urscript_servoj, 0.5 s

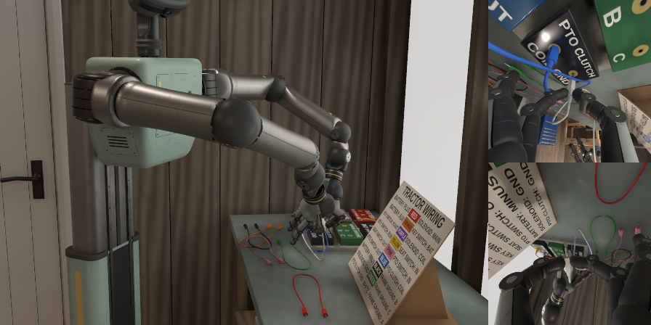R joints 86 9 -109 91 -31 1 -34, 485 198 148, 1 64 -77, -91 -32 -27, 5, tips 0 -15 129, 23 91 138, 0 8 131, -23 91 138. L joints 94 74 -124 88 -60 29 -87, 411 444 84, -11 -44 -89, 98 -18 -4, 4, tips 0 13 144, 23 -78 145, 0 -9 146, -23 -89 140. Torso joints 857. Base. Camera 846 -1203 606, -39 90 -19, 92 40 1
servoj([1.4940, 0.1611, -1.9024, 1.5894, -0.5373, 0.0174, -0.5975]) # right
rq_move(244) # right
set_thumb([0.000, -0.015, 0.129]) # right
set_index([0.023, 0.091, 0.138]) # right
set_middle([0.000, 0.008, 0.131]) # right
set_ring([-0.023, 0.091, 0.138]) # right
servoj([1.6363, 1.2959, -2.1635, 1.5280, -1.0473, 0.5137, -1.5098]) # left
rq_move(247) # left
set_thumb([0.000, 0.013, 0.144]) # left
set_index([0.023, -0.078, 0.145]) # left
set_middle([0.000, -0.009, 0.146]) # left
set_ring([-0.023, -0.089, 0.140]) # left
set_torso([0.857])
set_base([0.000, 0.000, 0.0000])

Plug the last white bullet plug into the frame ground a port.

servoj([1.4937, 0.1589, -1.9024, 1.5859, -0.5378, 0.0190, -0.5974]) # right
rq_move(255) # right
set_thumb([0.000, -0.013, 0.128]) # right
set_middle([0.000, 0.004, 0.129]) # right
servoj([1.6178, 1.2871, -2.1653, 1.5150, -1.0293, 0.5164, -1.5111]) # left
rq_move(255) # left
set_thumb([0.000, -0.013, 0.130]) # left
set_middle([0.000, 0.029, 0.119]) # left
